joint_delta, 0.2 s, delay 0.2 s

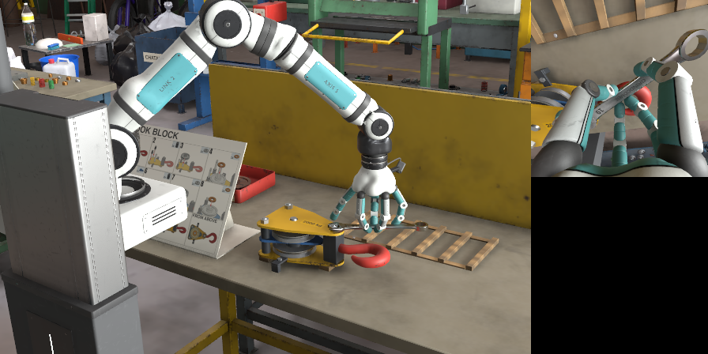R joints 44 40 93 1 47 110, 483 -400 112, 1 1 -100, -91 -42 -1, 18, tips 0 -17 146, 48 -21 147, 9 12 146, -10 14 147, -97 -32 142. Torso joints 697. Base. Camera -907 -1144 833, 74 57 -35, 59 -80 -4

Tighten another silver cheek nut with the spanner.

R506499502496502528485t500517490i497515499m500491496r498489496l500500500 B500500500
